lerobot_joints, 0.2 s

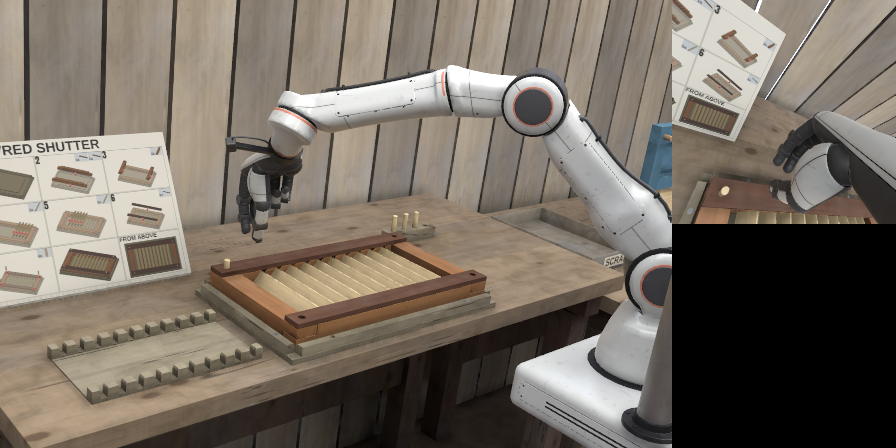R joints -34 39 69 -54 63 56, 736 344 127, 0 0 -100, 94 -35 0, 21, tips 21 45 177, 34 87 178, 9 87 178, -14 57 94, -30 56 84. Torso joints 465. Base. Camera -585 1319 725, 70 -63 -33, -64 -76 11
{"j1.pos": -34.3, "j2.pos": 39.3, "j3.pos": 69.4, "j4.pos": -54.4, "j5.pos": 63.3, "j6.pos": 55.5, "grip.pos": 15, "thumb_x.pos": 21.1, "thumb_y.pos": 44.7, "thumb_z.pos": 177.0, "index_x.pos": 33.8, "index_y.pos": 87.0, "index_z.pos": 177.6, "middle_x.pos": 8.7, "middle_y.pos": 86.8, "middle_z.pos": 177.9, "ring_x.pos": -13.8, "ring_y.pos": 57.4, "ring_z.pos": 93.5, "little_x.pos": -30.1, "little_y.pos": 55.9, "little_z.pos": 84.1, "t1.pos": 464.6, "forward.pos": 0.0, "left.pos": 0.0, "turn_left.pos": 0.0}

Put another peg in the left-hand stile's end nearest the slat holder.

{"j1.pos": -30.1, "j2.pos": 35.1, "j3.pos": 75.4, "j4.pos": -52.9, "j5.pos": 59.0, "j6.pos": 54.3, "grip.pos": 15, "thumb_x.pos": 21.1, "thumb_y.pos": 45.3, "thumb_z.pos": 177.0, "index_x.pos": 33.8, "index_y.pos": 86.5, "index_z.pos": 177.7, "middle_x.pos": 8.9, "middle_y.pos": 87.0, "middle_z.pos": 177.9, "ring_x.pos": -13.9, "ring_y.pos": 57.5, "ring_z.pos": 93.2, "little_x.pos": -30.1, "little_y.pos": 55.9, "little_z.pos": 83.9, "t1.pos": 464.7, "forward.pos": 0.0, "left.pos": 0.1, "turn_left.pos": 0.0}
